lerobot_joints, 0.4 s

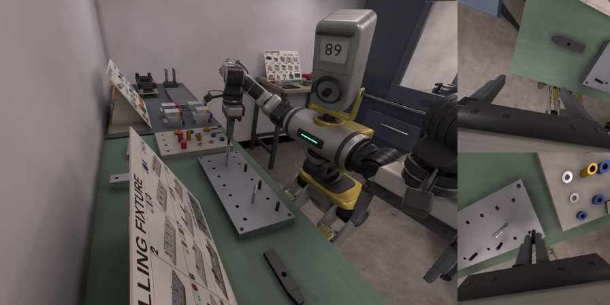R joints 137 49 -106 119 -55 94 -98, 328 -180 92, 1 -1 -100, -27 -96 1, 9. L joints 162 69 -130 99 -63 115 -152, 336 391 155, 0 0 -100, 0 -100 0, 110. Torso joints 240. Base. Camera 702 474 449, -43 -75 -50, -88 47 6
{"right_j1.pos": 136.6, "right_j2.pos": 49.1, "right_j3.pos": -106.0, "right_j4.pos": 118.9, "right_j5.pos": -55.2, "right_j6.pos": 94.2, "right_j7.pos": -97.7, "right_grip.pos": 8, "left_j1.pos": 161.7, "left_j2.pos": 69.0, "left_j3.pos": -129.6, "left_j4.pos": 99.1, "left_j5.pos": -63.0, "left_j6.pos": 115.0, "left_j7.pos": -152.3, "left_grip.pos": 100, "t1.pos": 240.2, "forward.pos": 0.0, "left.pos": 0.0, "turn_left.pos": 0.0}

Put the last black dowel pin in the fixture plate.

{"right_j1.pos": 133.9, "right_j2.pos": 47.4, "right_j3.pos": -107.2, "right_j4.pos": 124.7, "right_j5.pos": -57.0, "right_j6.pos": 87.5, "right_j7.pos": -92.7, "right_grip.pos": 0, "left_j1.pos": 161.7, "left_j2.pos": 69.0, "left_j3.pos": -129.6, "left_j4.pos": 99.1, "left_j5.pos": -63.0, "left_j6.pos": 115.0, "left_j7.pos": -152.3, "left_grip.pos": 100, "t1.pos": 239.9, "forward.pos": -0.2, "left.pos": 0.0, "turn_left.pos": 0.0}
